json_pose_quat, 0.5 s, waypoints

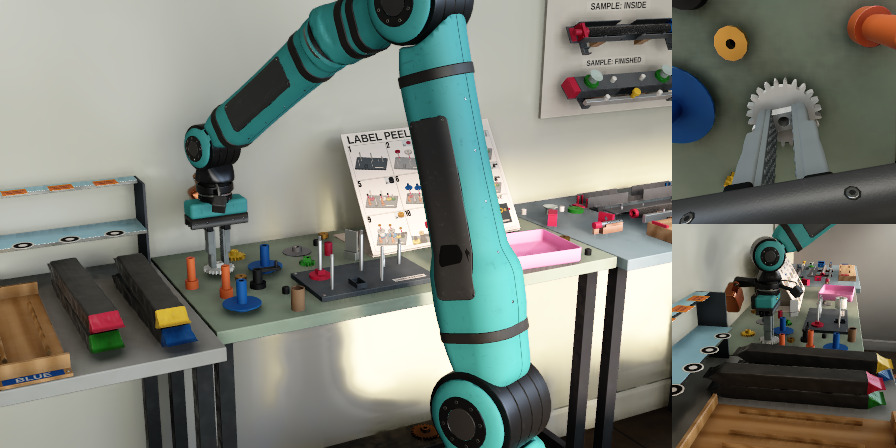R 558 378 29, -1 0 -100, -29 96 0, 14. Camera -1042 405 568, 95 -15 -28, -16 -99 -1
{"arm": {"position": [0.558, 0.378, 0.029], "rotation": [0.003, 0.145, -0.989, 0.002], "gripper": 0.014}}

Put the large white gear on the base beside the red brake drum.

{"arm": {"position": [0.540, 0.288, 0.106], "rotation": [0.002, 0.145, -0.989, 0.001], "gripper": 0.000}}
